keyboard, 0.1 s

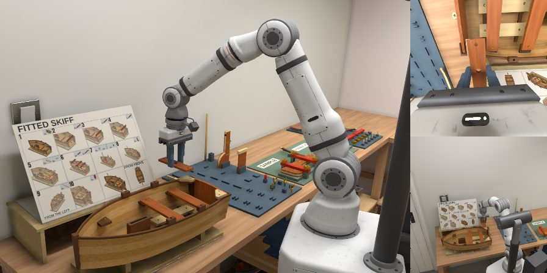R -81 495 1259, 0 100 0, -67 0 -74, 34. Camera 698, 1 30 95, 100 -4 0

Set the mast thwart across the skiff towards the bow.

> a8 r2 s22 x33
